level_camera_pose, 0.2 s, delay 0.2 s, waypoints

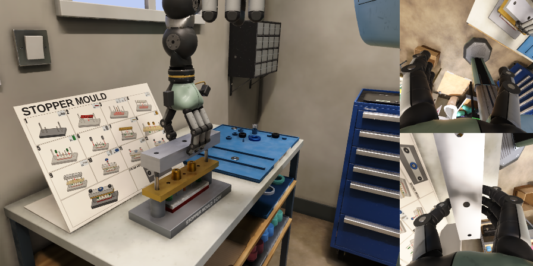R -36 249 689, 3 100 -2, 81 -4 -58, 50, tips 0 -34 145, 23 33 147, 0 33 147, -23 33 147. L 44 -27 397, 0 100 0, 15 0 99, 126, tips 0 76 145, 23 -74 147, 0 -74 147, -23 -74 147. Base. Camera 418, 0 31 95, 100 -1 0
R491562422503600498581496442050t500500500i500500500m500500500r500500500 L511493349500600500515500599126t500500500i500500500m500500500r500500500 B500500500

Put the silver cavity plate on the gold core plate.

R491569423503600498582497442035t500531489i500481496m500481496r500481496
